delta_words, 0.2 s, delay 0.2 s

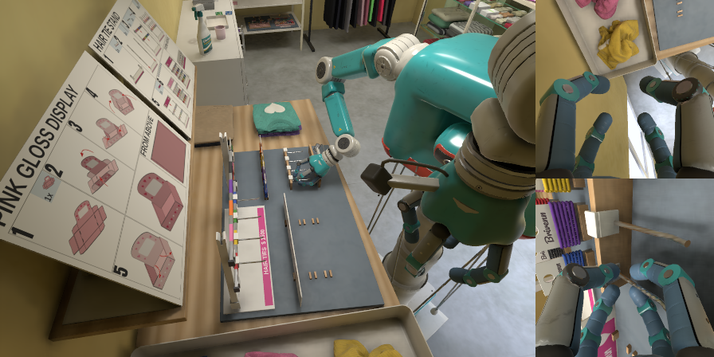R 91 813 776, -75 65 -6, 52 53 -67, 18, tips 0 -16 123, 16 0 123, 0 16 123, -16 0 124. L 179 309 176, 0 100 0, -57 0 82, 42, tips 0 28 123, 28 0 123, 0 -28 123, -28 0 123. Base. Camera 861, -2 72 69, 100 3 0

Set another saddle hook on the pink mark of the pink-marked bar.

R left 3 down 4 tipaway 0 close 8t500505500i495500500m500495500r505500499 L right 0 close 1i501500500m500499500r499500500 B500500500
